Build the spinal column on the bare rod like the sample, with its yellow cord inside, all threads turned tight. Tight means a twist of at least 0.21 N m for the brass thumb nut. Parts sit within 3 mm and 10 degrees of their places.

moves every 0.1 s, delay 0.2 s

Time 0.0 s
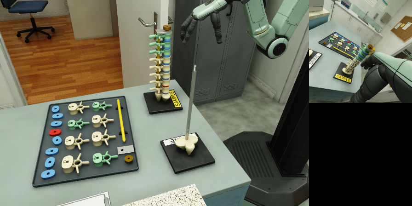C537 R554597481500600500400500502115t519487648i527625649m505626650r484626645e633609498

hold
Rm500498500
Ri497500500m500477498r500488501
Ri495500500m501448482r500451492
Ri493500499m502435455r502429465
Rm502452449r503438437
Rm502478463r503470443
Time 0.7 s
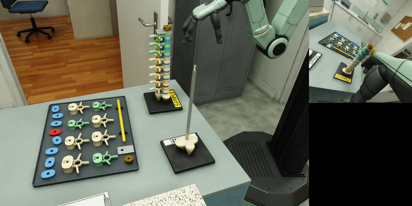C537 R554597481500600500400500502100t519487648i524625649m506587641r483594644e633609498

Rm501495485
Rm501498492r500500491
Ri499500500m500500494r500500498
R499504494499499500500t500503501i500497500
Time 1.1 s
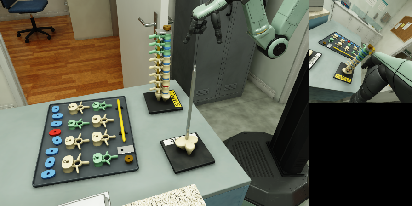C537 R554597481500600500400500502080t520487647i520621650m508553594r486548580e633609498

R498509485497498500500t500505501i500497500m500500498
R499516475496496500500t500504501i500498500
R501522466495495500500t500504501
R501525461494494500500t500503501i500497501
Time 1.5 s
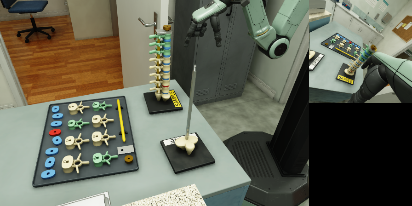C537 R553600476500600497400500500075t520491649i520617650m508553590r486548580e634609497

R501526459493494500500t500507501i500493501m500500497r500501497
R499527459493494500500t500501500i500501500m499500500r500501500
R495527458493494500500t500502500i500499500m500500499r500500499
R490526458493494500500t500498499i500505499m500500502r500500502
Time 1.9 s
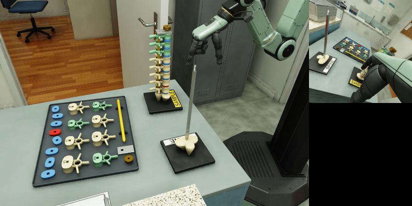C537 R553611459502599489400501491067t520496650i520613651m508553588r486549578e641611497

R487525459493494499500
R483524460493495499500m500500501r500500501
R480522460493495500500i500501500
R479522460494494500500
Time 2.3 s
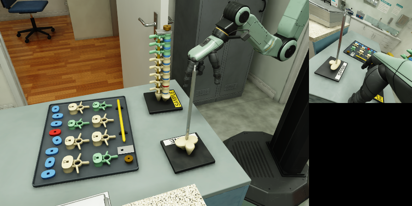C537 R548624438505598479402501481071t520495649i520618650m508552590r486549580e640610494

R478521460494495500500
R478521461494496499500
R480520463495496499500
R485516469496496500500
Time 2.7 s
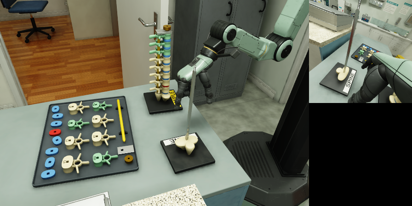C537 R540633422509596472404501474071t520495649i520618650m508552590r486549580e635608490

R490511478496497501500
R495506488
R498502496
hold
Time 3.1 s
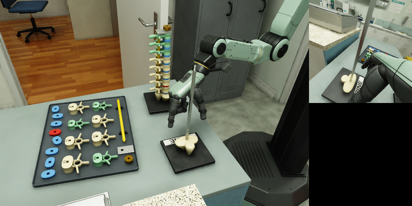C537 R534639409512594468405501468071t520495649i520618650m508552590r486549580e627605485

hold
R500501499
R502508491
R504516483500501500500
R504523483
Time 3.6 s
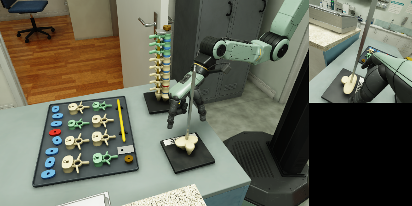C537 R534640408511594467405500469071t520495649i520618650m508552590r486549580e627605484

R503525488
R501521494
R500515499
R500508501
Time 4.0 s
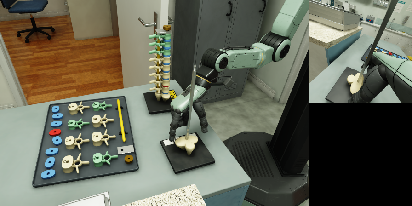C537 R535650402511594468405500469071t520495649i520618650m508552590r486549580e628605482

hold
hold
Rt500502500i500499500
Rt500505500i500496500
Ri500496500
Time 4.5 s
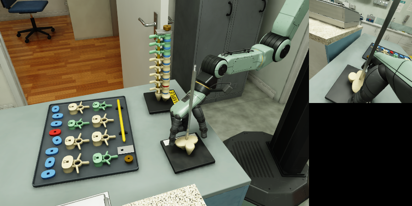C537 R535653402510594467405500469068t520497649i520616650m508552590r486549580e628605482

Rt500504500i500496500
Rt500504500i500496500
Rt500505500i500496500
Ri500497500
Rt500504500i500496500
Rt500504500
Rt500504500i500496500
Rt500504500i500496500
Rt500504500
Rt500504500i500502500
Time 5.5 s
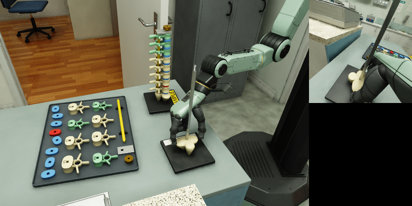C537 R535653402510594467405500469053t520507649i520607650m508552590r486549580e628605482

Rt500504500
Rt500504500
Rt500504500
Rt500504500i500501500
hold
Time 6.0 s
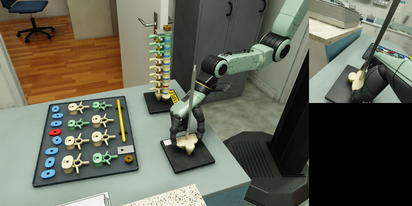C537 R535653402510594467405500469048t520513649i520608650m508552590r486549580e628605482

Ri500497500
Rt499505499i500493500m500500498r500500498
Rm500500496r500500496
Rt500506499i500494500
Rt500506500i500495500m500500497r500500497
R498501498500497500500t500506500i500494500m500500498
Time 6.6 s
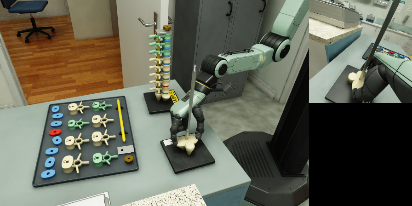C537 R535653402510594467405500469041t520518648i520604650m508553587r486549577e628605482

R496501497500493500500t500506500
R494501496500492500500t500507500
R493502495500492500500
R493502495500491500500t499508499i500498500
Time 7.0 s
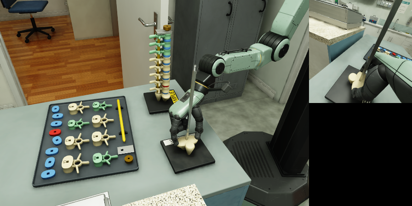C537 R534653401513594468408500462039t521517649i520599650m508553584r486549575e625604481

R492502495500491500500i500499500
R491502494500491501500
R490501494499491501500
R490501495499491501500
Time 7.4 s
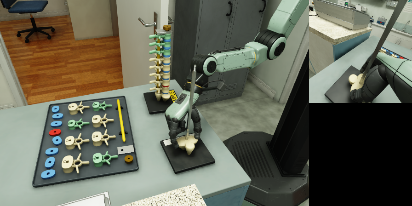C537 R533653399518594471413501451045t523511649i520597650m508553584r486549575e621601480

R489500495499491501500t496518500i500499500m500500499r500501499
R488500494499491502500t495521499i500498500
R487500494499491502500t495523499i501497500m500500498r500501498
R488499495499492502500t494526499i501496500m500500498r500500498
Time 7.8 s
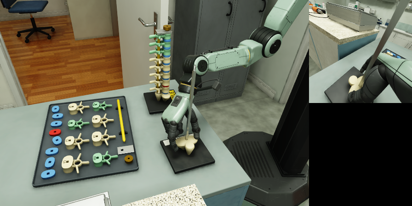C537 R531653397522594473421502439051t526504649i520597650m508553584r486549575e615598478

R488498496499493502500t493527499i501496500m500500498r500500498
Rt492528499i500496500m500500498r500500498
Rt492529498i500496499
R492498498t492530498i500496499m500500498r500501498
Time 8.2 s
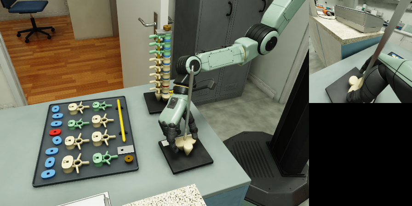C537 R530653396525594476427501431050t529503649i521592650m508553581r486550572e609594476

Rt492530498i500497500m500501498
Rt492530498i500497500
Rt493530497i500497500m500501498r500500499
Rt493530497i500496500r500500498
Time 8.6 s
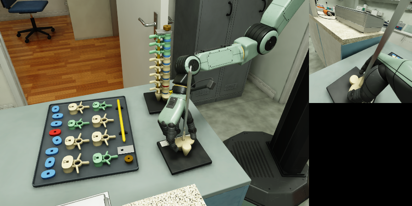C537 R529653396525594476428501431044t528507649i521588650m508553579r486551570e609594476

Rt494530496i501497499m500500498
Rt494530496i501497499r500501498
Rm500500498
hold
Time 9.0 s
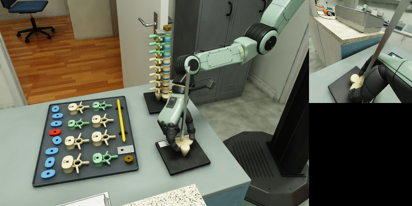C537 R529653396525594476428502431037t527512649i521584649m508554577r486551569e608594476

hold
hold
hold
R492500496
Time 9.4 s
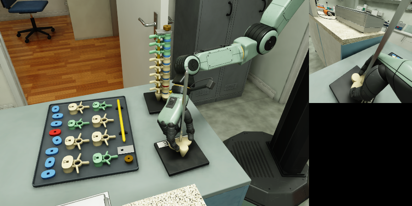C537 R529653396525594476428501431033t526516649i522583649m508554576r486552568e608594476

R490500496
R489500496
R488500496
hold
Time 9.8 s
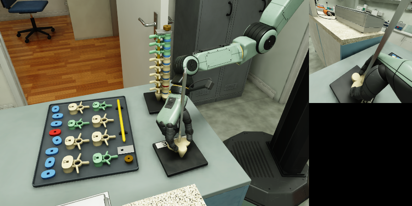C537 R528653396525594476428501431032t526517649i522583649m508554576r486552568e607592475

hold
R493500497
hold
Rt496520497
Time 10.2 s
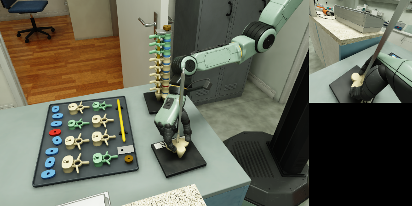C537 R527653395525594476428501431032t527517649i522583649m508554576r486552568e606591474

R495500498t495516499i499505502m500500501
Rt494500502i498517503m500499504r500499501
Rt494483502i498533502m500500507r500498505
Rt495473499i499534498m500500507r500497509
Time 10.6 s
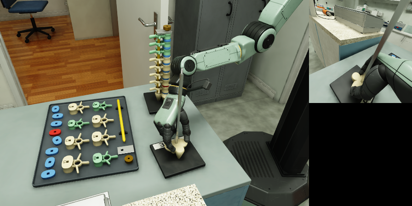C537 R526653395525594476428501431031t526519649i521586650m508554576r486552568e605591474

Rt495474497i500521497m500500507r500498510
Rt498483497i501510497m500500507
Rt499491498i500507498m500499506r500500504
hold
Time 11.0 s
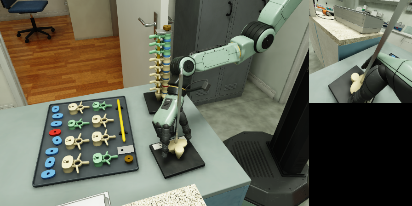C537 R525653395524594475428500431076t520491649i520619650m508553586r486548578e605591474

hold
R495490505t500501501i500497501
R489480512t500505501i500493501
R482472520500502500500t500508501i500490501
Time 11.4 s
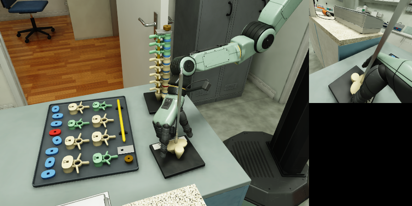C537 R525653395524594475428500431082t520487648i520624649m508552590r486548580e605591474

R479469524500505500500t500511501i500490500
R482470521500511500500t500510500i500490500
R490473515501516499500i500490500
R494475512501518500500t500504499i500489497
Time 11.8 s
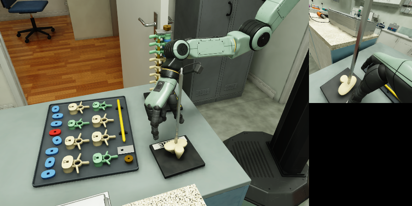C537 R517640404522594473423499436067t520496649i520612650m508552590r486548580e603590477

R495476511500519500500t500503498i500489491
R494477511500519500500t500506500i501490486
R493479513501518500500t500508499i502491483
R490480514501518500500t500509496i501496492
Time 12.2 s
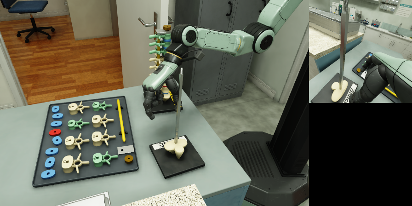C537 R513629409514594468408500460052t520504649i520597644m508552590r486548580e607594479

R487482515501519500500t500511488i501497495
R483485516500519500500t501512482
R479489518500518500500t501509486i500500499
R473496519501518500500t499501502i500497499m500500499r500500499
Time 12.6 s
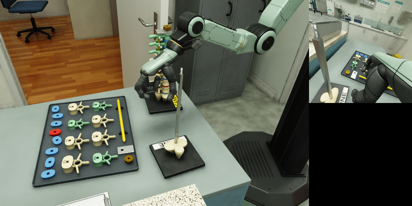C537 R508620416504594466401500488035t521516642i522590632m508552590r486548580e608595479

R470502517501518500500t499497502i500499499m500500499r501500500
R471507513500518500500t501501497i500501500m500501500r501500500
R473509509500519500500t501503494i500499499m500500499r500500499
R477510506501519501500t501500497i500501500m500500501r499500500
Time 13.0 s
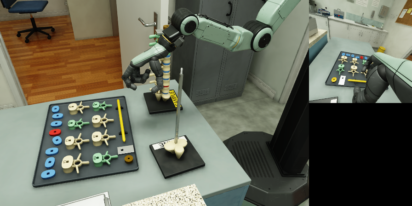C537 R495619424495594466401501516031t520520636i522588630m508552589r487548579e604592478

R480510502501519501500t500500498i500499500
R484509499500518501500t500501500i500498500m500500499
R487507498500517500500t500505499i501495499m500500496r500500497
R491506497501513500500t500500499i500501500m499500500r501500500
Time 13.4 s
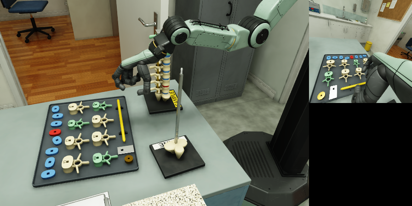C537 R484623426484594469412501547029t521522630i522588630m508552590r486548579e597584472

R495503497501508501500t501500498m500500502
R498501499501504501500r500500502
hold
R500500500500500500500
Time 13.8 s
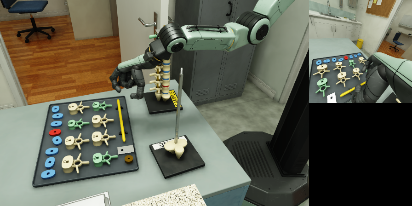C537 R481625426480594472419500559028t522524629i522588630m508552589r487548579e595580468

hold
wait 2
R500500501
R500500502 B500500501
R500500502 B500500502
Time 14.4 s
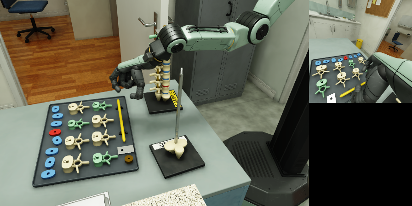C537 R481625425480594473419500559028t522524629i522589630m508553590r486548580e595580468

R499500502500501500500 B500500503
R499500503 B500500504
R499500504 B500500506
R498500505 B500500507
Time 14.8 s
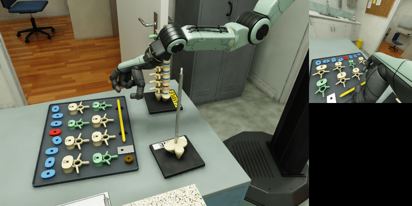C537 R481625425480594473419500559028t522524629i522589630m508553590r486548580e595580468

R497499506500501500500 B500500507
R497499509500502500500 B500500508
R496500510 B500500509
R496500511500501500500 B500500510
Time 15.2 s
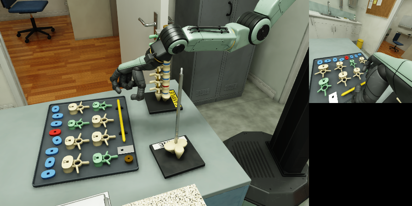C537 R481625424480594472419500558028t522524629i522589630m508553590r486548580e595580467

R495500512500502500500 B500500511
R495500514500502500500 B500500512
R494500515500502500500 B500500513
R494500516500503500500 B500500513
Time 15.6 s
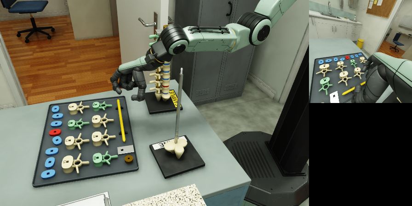C537 R482625422480594472418500558028t522524629i522589630m508553590r486548580e595580466

R493500517500503500500 B500500514
R493500519500503500500 B500500515
R493500519500503500500 B500500516
R492500520500503500500 B500500517
